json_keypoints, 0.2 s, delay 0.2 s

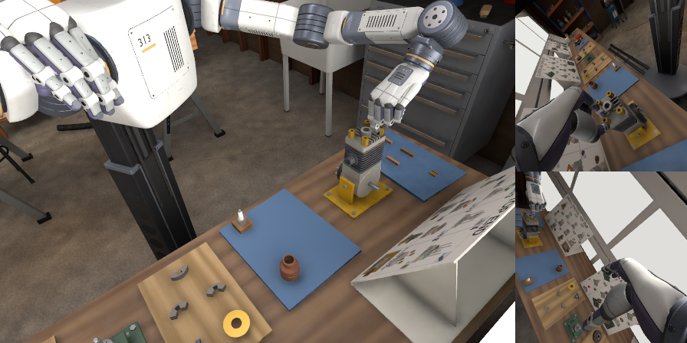R 292 -344 495, 0 0 -100, 100 0 0, 96, tips 15 -12 123, 21 106 124, 4 106 125, -13 107 122, -28 104 102. L 617 86 220, 0 0 -100, 57 82 0, 3, tips 15 -34 124, 17 -58 126, 6 -45 62, -10 -42 57, -22 -42 51. Base. Camera 659 -577 668, -37 65 -67, 91 41 -10
{"right": {"points": [291.9, -344.4, 614.6, 234.1, -344.4, 494.5, 350.1, -344.5, 494.7], "thumb": [14.9, -12.0, 123.1], "index": [21.1, 105.6, 124.2], "middle": [4.0, 106.3, 125.3], "ring": [-12.5, 106.7, 121.6], "little": [-28.1, 104.4, 102.2]}, "left": {"points": [617.3, 85.5, 340.4, 623.5, 95.0, 220.4, 610.6, 76.5, 220.4], "thumb": [15.4, -33.9, 123.7], "index": [16.9, -58.0, 125.5], "middle": [6.5, -45.1, 62.4], "ring": [-9.6, -41.7, 56.6], "little": [-21.8, -41.7, 51.1]}, "base": [0.0, 0.0, 0.000]}

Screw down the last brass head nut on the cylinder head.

{"right": {"points": [292.1, -344.3, 614.5, 234.3, -344.3, 494.4, 350.3, -344.4, 494.6]}, "left": {"points": [619.0, 86.6, 346.1, 618.2, 101.6, 226.2, 618.9, 73.0, 226.0], "thumb": [15.5, -29.8, 123.8], "index": [15.7, -61.8, 125.8], "middle": [6.5, -45.1, 63.4], "ring": [-10.4, -41.1, 57.1], "little": [-21.3, -41.0, 51.1]}}
